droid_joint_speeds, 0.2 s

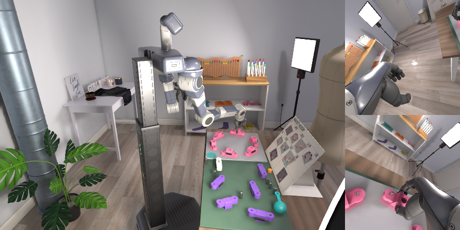R joints -31 34 25 49 11 -52 -44, 570 32 61, -1 0 -100, 69 72 0, 31, tips 16 23 124, 23 69 125, 6 69 126, -10 43 56, -22 41 51. L joints 33 13 39 109 27 -103 -59, 303 471 212, 0 0 -100, -100 -8 0, 49, tips 15 -15 124, 21 -79 125, 4 -79 125, -12 -79 122, -28 -81 109. Torso joints 692. Base. Camera -400 -1278 849, 31 87 -38, 94 -35 -4

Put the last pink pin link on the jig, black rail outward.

[-0.03, -0.04, -0.01, 0.02, -0.05, 0.12, 0.05, 0.83, 0.000, 0.000, 0.000, 0.000, 0.000, 0.000, 0.000, 0.000, 0.000, 0.000, 0.000, 0.000, 0.000, 0.000, 0.000, 0.00, 0.00, 0.00, 0.00, 0.00, 0.00, 0.00, 0.49, 0.000, 0.000, 0.000, 0.000, 0.000, 0.000, 0.000, 0.000, 0.000, 0.000, 0.000, 0.000, 0.000, 0.000, 0.000, 0.000, 0.000, 0.000, 0.00]
